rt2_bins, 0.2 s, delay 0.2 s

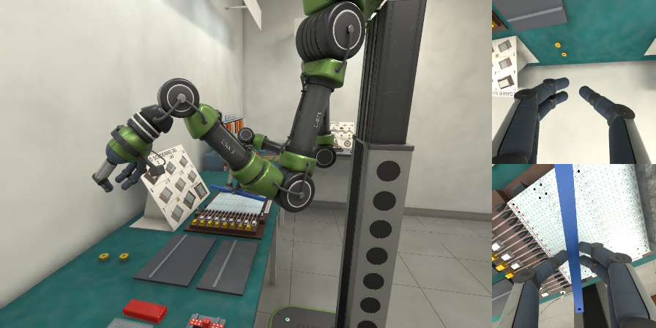R 399 -131 102, 0 -1 -100, -40 -92 1, 13, tips 0 -16 145, 12 14 147, -12 14 146. L 526 443 308, 58 -24 -78, 30 95 -7, 15, tips 0 17 145, 12 -16 146, -12 -16 146. Base. Camera 141 905 481, 20 -95 -24, -98 -20 0

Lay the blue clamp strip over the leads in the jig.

0 136 150 128 129 129 149 255 128 128 128 128 128 128 128 128 128 128 128 128 128 128 128 224 128 128 128 128 128 128 128 128 128 128 128 128
